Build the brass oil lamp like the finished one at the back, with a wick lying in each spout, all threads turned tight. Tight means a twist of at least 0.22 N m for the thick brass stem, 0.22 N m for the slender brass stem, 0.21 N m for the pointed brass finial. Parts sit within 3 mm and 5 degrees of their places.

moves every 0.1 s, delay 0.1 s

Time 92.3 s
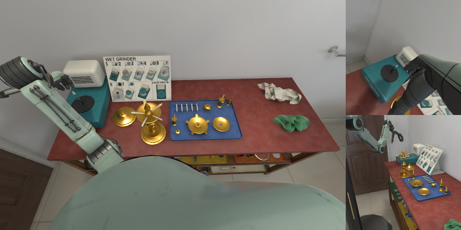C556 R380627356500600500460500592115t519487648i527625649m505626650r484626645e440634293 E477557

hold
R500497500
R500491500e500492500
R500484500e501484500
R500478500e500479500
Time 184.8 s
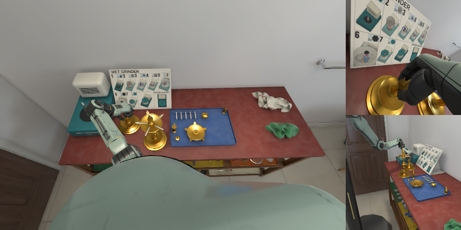C556 R422708384500600501575499566022t516533648i531574649m508575650r486552567e457646292 E477557

R501501500499515500500
hold
Rt512527491
hold
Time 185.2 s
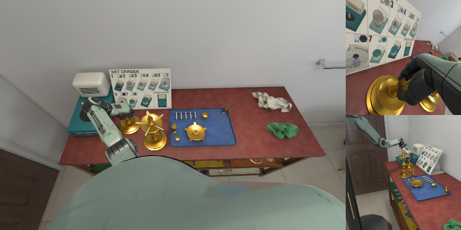C556 R422708384501600501585499552022t516533648i531574649m508575650r486552567e452640297 E477557

R501501500499504501500
R501501501499513501500
R501501501499520501500
R501501501499518501500t513527491
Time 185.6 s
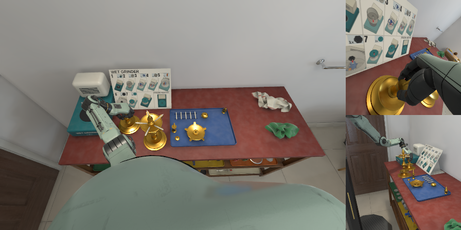C556 R422708384501600501591499541022t516533648i531574649m508575650r486552567e450637300 E477557

R501501500499510501500
Rt516527492
hold
hold
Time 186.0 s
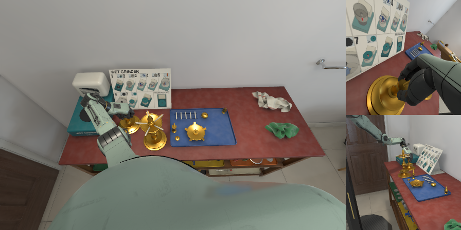C556 R422708384501600501595499531022t515533648i531573649m508576650r486552567e447630305 E477557

Rt516528491
hold
Rt512522494i498492497m499490496
Rt505509499i499497499m500496499
R500500500t500499500i500501500m500501500
R500499500
R500498500i500501500m500501500
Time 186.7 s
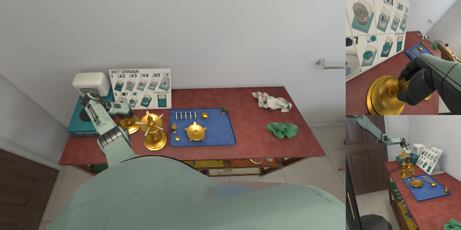C556 R422708384500600500595499530025t515531649i531574649m508577650r486552567e446630305 E477557

R500493500t501500500i500501500m500501500
R500488499t501498500i500502500m500502500
R500482500t502495500i499507500m500507500r500499503
R500478500t503492500i499512500m500511500r500498506
